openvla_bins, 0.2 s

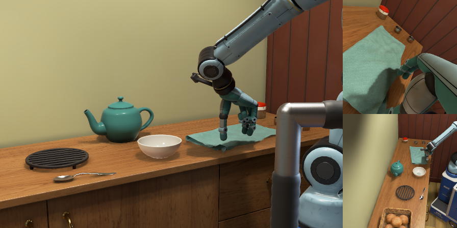R 203 58 1486, 1 98 22, 79 -14 60, 85, tips 18 4 148, 28 107 149, 7 107 149, -12 48 79, -26 46 71. Camera 433, -1 -98 -22

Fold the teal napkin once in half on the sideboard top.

128 131 129 128 127 128 190 128 128 128 128 128 128 128 128 128 128 128 128 128 128 128
